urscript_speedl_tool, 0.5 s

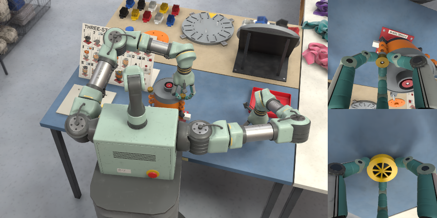R 433 1396 1131, 0 100 0, 100 0 7, 52, tips 0 -35 145, 29 18 145, -29 18 145. L 81 1173 1163, 0 100 0, -87 0 -50, 19, tips 0 18 145, 15 -9 145, -15 -8 145. Base. Camera 2211, 0 74 68, 100 0 0

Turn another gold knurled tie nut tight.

speedl(in_tool([0.000, 0.000, 0.000, 0.00, 0.00, 0.00]), a=5) # right
rq_move(187) # right
set_thumb([0.000, 0.000, 0.000]) # right
set_index([0.000, 0.000, 0.000]) # right
set_middle([0.000, 0.000, 0.000]) # right
speedl(in_tool([-0.033, 0.029, -0.078, 0.00, 0.00, -0.42]), a=5) # left
rq_move(195) # left
set_thumb([0.000, 0.034, 0.011]) # left
set_index([0.040, -0.023, 0.015]) # left
set_middle([-0.042, -0.022, 0.016]) # left
set_base([0.000, 0.000, 0.000])
